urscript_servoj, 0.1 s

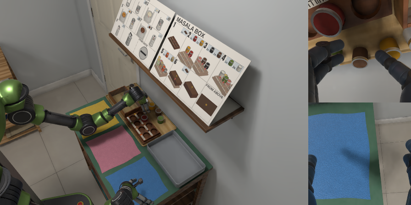R joints 7 18 116 57 -113 82, 598 -162 133, 53 21 -82, 37 -93 0, 126, tips 0 -75 146, 12 74 147, -12 74 147. L joints 13 40 77 -34 -88 -107, 730 427 90, 30 -1 -95, 5 100 0, 45, tips 0 32 145, 12 -30 146, -12 -31 146. Torso joints 509. Base. Camera 554 -700 1343, 14 68 -72, 98 -20 0
servoj([0.1293, 0.3184, 2.0238, 0.9981, -1.9648, 1.4286]) # right
rq_move(0) # right
set_thumb([0.000, -0.075, 0.146]) # right
set_index([0.012, 0.074, 0.147]) # right
set_middle([-0.012, 0.074, 0.147]) # right
servoj([0.2354, 0.6906, 1.3414, -0.5856, -1.5276, -1.8736]) # left
rq_move(164) # left
set_thumb([0.000, 0.032, 0.145]) # left
set_index([0.012, -0.030, 0.146]) # left
set_middle([-0.012, -0.031, 0.146]) # left
set_torso([0.509])
set_base([0.000, 0.000, 0.0000])

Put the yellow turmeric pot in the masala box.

servoj([0.2967, 0.7422, 1.2582, -0.4654, -1.3870, -2.0635]) # left
rq_move(163) # left
